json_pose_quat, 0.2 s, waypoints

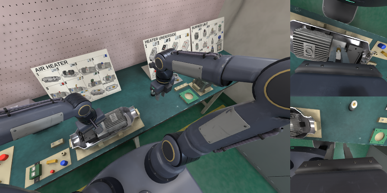R 311 -280 192, 0 0 -100, 16 -99 0, 30. L 337 64 111, 0 0 -100, -20 98 0, 14. Base. Head -29 53. Camera 36 -36 671, 52 -29 -80, -49 -87 0
{"right": {"position": [0.311, -0.280, 0.192], "rotation": [0.000, 0.997, 0.083, 0.001], "gripper": 0.030}, "left": {"position": [0.337, 0.064, 0.111], "rotation": [0.001, 0.101, -0.995, 0.000], "gripper": 0.014}, "base": [0.000, 0.000, 0.000], "head": [-0.507, 0.930]}

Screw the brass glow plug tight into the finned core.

{"left": {"position": [0.337, 0.064, 0.112], "rotation": [-0.002, -0.125, -0.992, 0.003], "gripper": 0.000}}
